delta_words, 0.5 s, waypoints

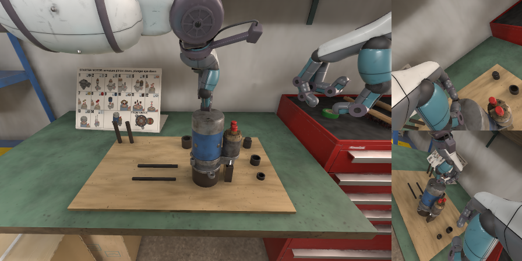R 249 138 307, 0 100 0, -52 0 86, 12, tips 24 36 134, 26 81 136, 9 54 93. L 30 194 442, 0 100 0, -9 0 -100, 0, tips 24 -45 133, 27 -72 135, 9 -55 93. Base. Camera 436, 0 52 86, 100 0 0

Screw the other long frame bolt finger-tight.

R right 0 open 1t500500500i500500500m500500500 L right 2 down 1 away 2 cw 32t501497499i501506499m500500498 B500500500
